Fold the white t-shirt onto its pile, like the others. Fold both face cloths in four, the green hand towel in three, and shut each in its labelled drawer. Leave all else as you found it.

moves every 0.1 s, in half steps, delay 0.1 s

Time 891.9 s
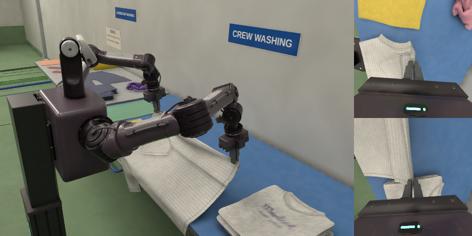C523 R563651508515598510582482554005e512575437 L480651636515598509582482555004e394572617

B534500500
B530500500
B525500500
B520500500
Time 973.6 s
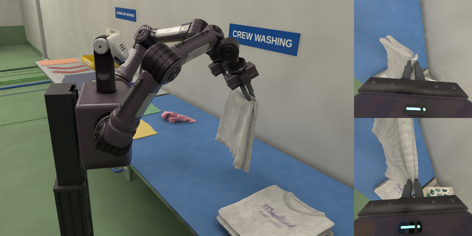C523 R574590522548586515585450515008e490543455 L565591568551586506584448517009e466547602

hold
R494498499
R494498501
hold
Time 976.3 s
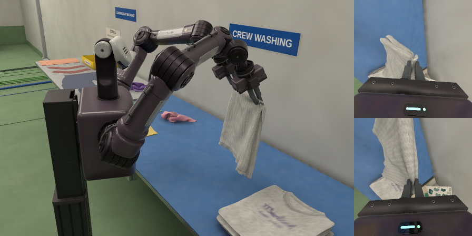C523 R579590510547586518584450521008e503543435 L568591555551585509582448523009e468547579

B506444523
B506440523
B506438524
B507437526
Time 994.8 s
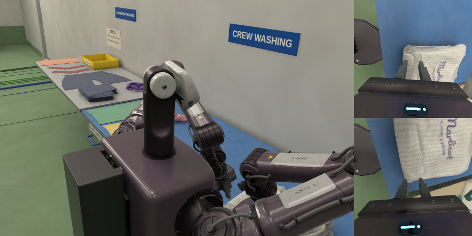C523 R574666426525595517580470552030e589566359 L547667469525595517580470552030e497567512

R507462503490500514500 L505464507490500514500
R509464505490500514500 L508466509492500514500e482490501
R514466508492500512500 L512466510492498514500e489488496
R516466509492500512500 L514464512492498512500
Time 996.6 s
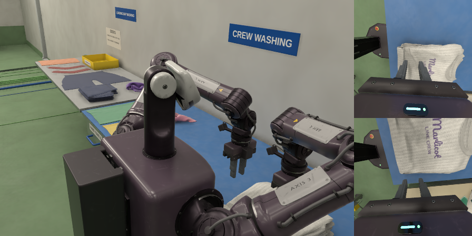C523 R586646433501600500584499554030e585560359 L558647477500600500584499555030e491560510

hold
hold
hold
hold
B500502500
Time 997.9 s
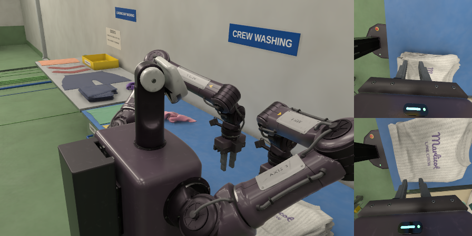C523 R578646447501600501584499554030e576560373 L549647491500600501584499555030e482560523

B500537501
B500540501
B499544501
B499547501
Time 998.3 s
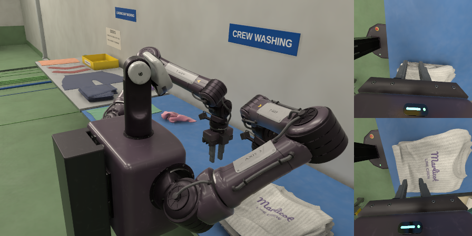C523 R569646460501600501584499555030e570560384 L540647504500600501583500555030e475560534

L496498501 B500550501
B500553502
B500555502
B500557502
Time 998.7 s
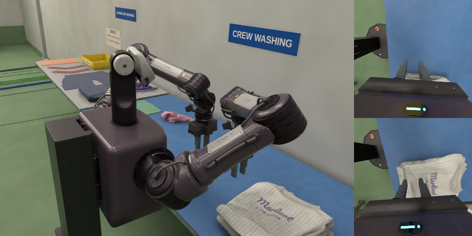C523 R557646480501600501584499555030e558560403 L528647524500600501583499555030e463560553

B500560501
B500562501
B500563502
B499565502
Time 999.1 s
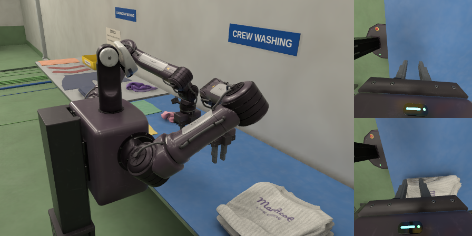C523 R542646503501600500583499555030e543560426 L512647547500600501583499556030e448560576

B499566502
B500567502
B500568502
B500569501
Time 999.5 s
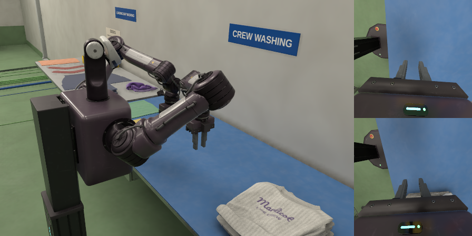C523 R525646529501600500583499556030e527560452 L495647573500600501583499556030e431560600

B500569501
B500569502
B499569502
B499568502
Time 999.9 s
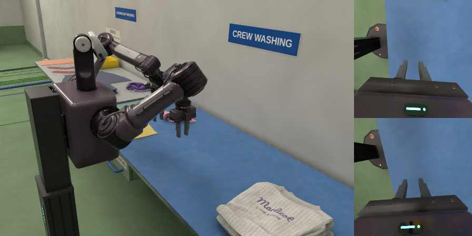C523 R506646559501600500583499556030e506560485 L476647603500600500582500557030e409560633

B500567502
B500566502
B500565501
B500564501
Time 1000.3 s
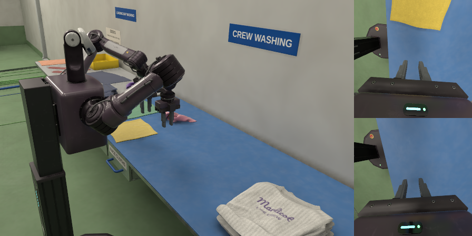C523 R491646581501600500582499557030e494560504 L461647625500600500582499557030e396560652

B500563502
B499561502
B499559501
B500556501
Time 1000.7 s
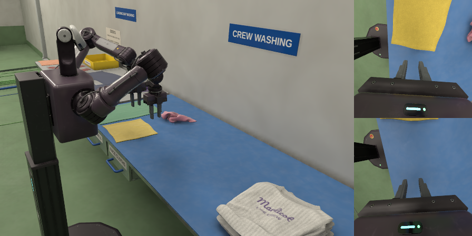C523 R475646605501600500582499557030e478560528 L445647649500600500582500558030e379560675

B500553502
B500551502
B500549501
B500546501
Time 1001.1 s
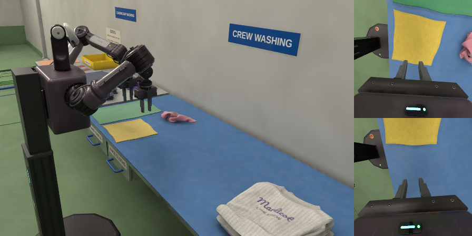C523 R461646625501600500582499557030e465560549 L431647668500600500581500558030e365560695

B500542501
B500538501
B500535501
B500531500
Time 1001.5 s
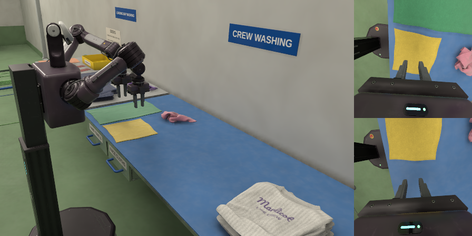C523 R451646641501600500582499558030e454560565 L420647684500600500581500558030e354560711

B500528500
B500524501
B500520501
B500516500
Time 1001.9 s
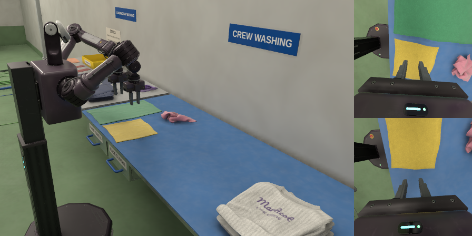C523 R444646651501600500582499558030e447560575 L413647694500600500581500558030e346560722

B500512500
B500508500
B500504500
hold
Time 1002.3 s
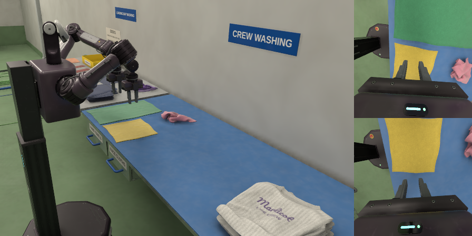C523 R441646655501600500582499558030e444560580 L410647698500600500581500558030e343560726

hold
R503518495500502500515 L506516497500502500515
R505538495 L512536498
R507556495500504500500 L516556501500504500500
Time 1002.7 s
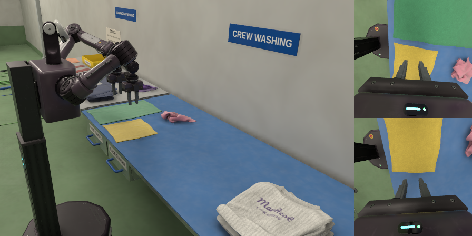C523 R442649654501600500582499557030e444561581 L411649697500600500582500558030e344560727

R509568494500506500500 L520568500500506500500
R509574494500506500500 L518572499500506500500
R509574492500506500500e519532513 L516572499500506500500e538530499
R505574493502506500500e517532515 L512572498500508498500e536530498
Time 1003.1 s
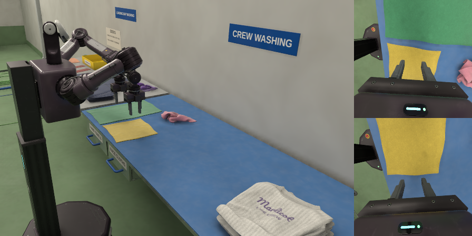C523 R444665653500600500584500554045e449568583 L416665698499600500584500554045e352567728

R501574496502506500500e518536519 L510572498500506498500
R500574498500504500500e516538524 L506572499500504500500
R500574498500504500500e515540526 L502574500500504500500
R500574498e514540524 L500574500
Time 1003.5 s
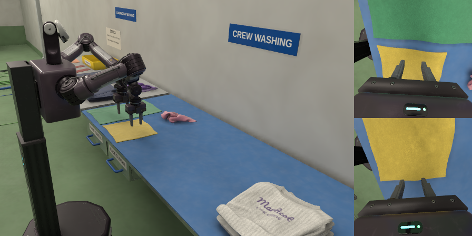C523 R445682652500600500586500550045e452575586 L418682698499600500586501551045e360574728

R498570500 L500570498
R498554500 L500556498
R498536498 L498538500e513536504
R496518499 L498516500
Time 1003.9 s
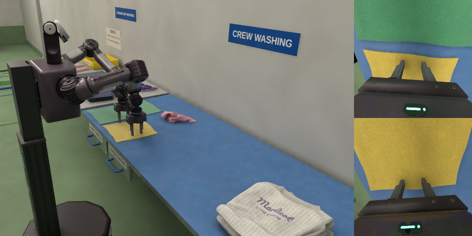C523 R445697652500600500587500550045e455585591 L419697698499600500587501550045e365585728

R498504498 L496502499
hold
hold
L500500500
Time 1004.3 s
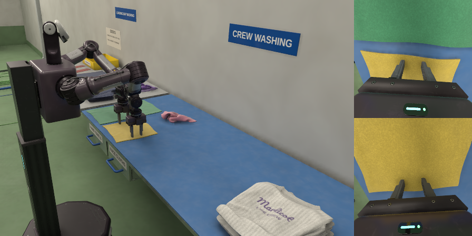C523 R445697652500600500587500550045e455585591 L419697698500600500587500550045e365585729

R498502500 L500502500
R498504500 L498504498
R498504498 L498504498
hold
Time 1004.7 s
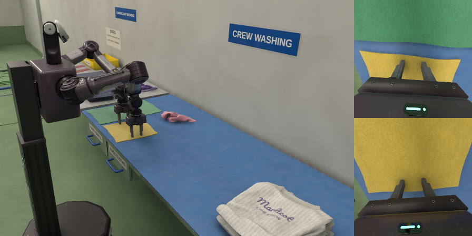C523 R445698652500600500587499550045e455585592 L419698698500600500587500550045e366586729

L498504498
R500506500
hold
R498504498
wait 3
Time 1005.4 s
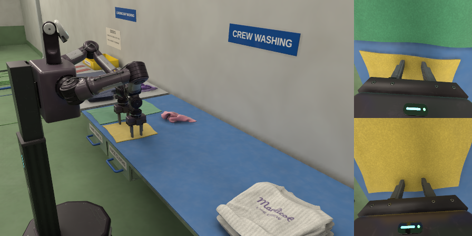C523 R445698652500600500587500550045e455586592 L419698698500600500587500550045e366586728

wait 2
R498504498500500500490 L498504498500500500490
R498504498500500500490 L498504498500500500490
R498504498500500500490 L498504498500500500490
hold
R500506498500500500490 L498502500500500500490
R500506498500500500490 L498502500500500500490
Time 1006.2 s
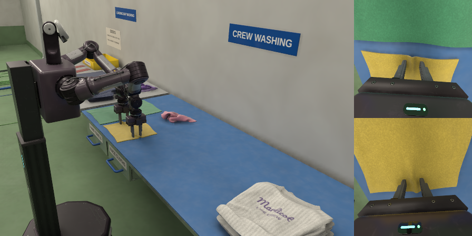C523 R445698652500600501587499550029e455586592 L419698698500600500587500550035e366586728

R498504498500500500490 L498504498500500500490
R498504498498500500490 L498504498500500500490
R498504498498500500492
R498506498500500500492 L498504500500500500490
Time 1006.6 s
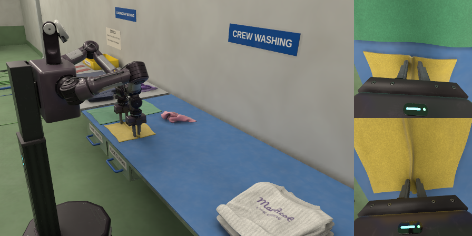C523 R445698652500600500587500550010e455586592 L419698697500600500587500550025e366586728

R498506498500500500495 L496504501500500500490
L496504501500500500492
R497506496 L498504500500500500492
L498504500500500500492
hold
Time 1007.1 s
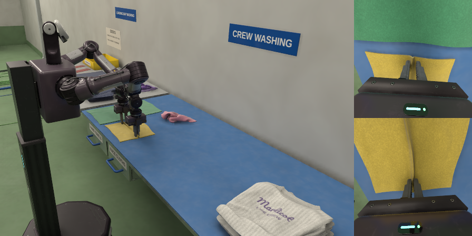C523 R445698653501600501587499550005e455586592 L419698698500600500587500550015e366586729

hold
hold
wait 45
R497492496 L496492501
R499478496 L496478501
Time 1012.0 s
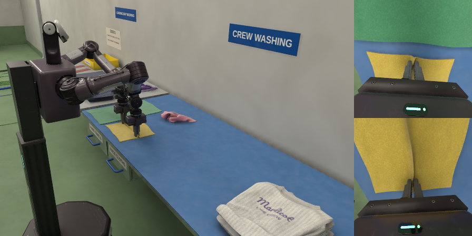C523 R445697653500600500587499550005e455585591 L419697698500600500587500550006e365585729

R499462496 L498460500
R500450498500498502500 L498448500498498502500
R502446498 L500446500
R504446499498498500500 L502448502
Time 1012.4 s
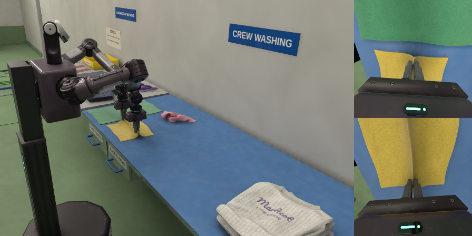C523 R445690652500600501586500550005e455582589 L419690698500600500586500550006e363582729

R509446503e487470498 L505446505500498500500e490470492
R512446508500498500500e487470498 L507446507
R516446509 L509446506500498500500
R520448511500498500500 L514448508
